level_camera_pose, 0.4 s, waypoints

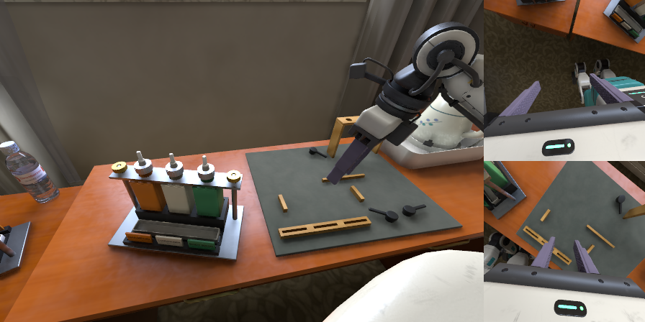R 222 303 356, -19 97 15, 77 6 63, 48. L -367 65 -81, 0 100 0, 83 0 56, 128. Base. Head -34 37. Camera 432, 0 61 79, 100 0 0
R555576339481597515577506563048 L408516230500600500583500556128 B500500500 E500500

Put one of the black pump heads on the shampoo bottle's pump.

R593587328480597516561500579048
